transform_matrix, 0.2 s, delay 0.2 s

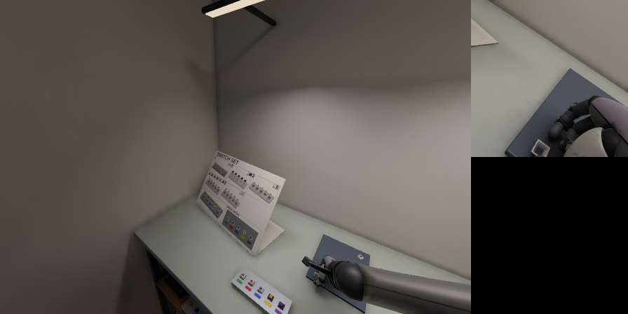R 533 -226 12, 19 29 -94, 83 -55 0, 14, tips 14 21 90, 14 58 91, 5 36 62, -8 34 55. Base. Camera 143 5 561, 93 7 -36, 7 -100 0
matrix: 0.521 0.833 0.186 0.533 0.783 -0.553 0.286 -0.226 0.341 -0.004 -0.940 0.012; gripper: 0.014; thumb: 0.014 0.021 0.090; index: 0.014 0.058 0.091; middle: 0.005 0.036 0.062; ring: -0.008 0.034 0.055
base: 0.000 0.000 0.000

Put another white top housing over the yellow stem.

matrix: 0.521 0.833 0.186 0.532 0.782 -0.553 0.287 -0.226 0.342 -0.004 -0.940 0.007; middle: 0.005 0.036 0.063; ring: -0.008 0.034 0.056
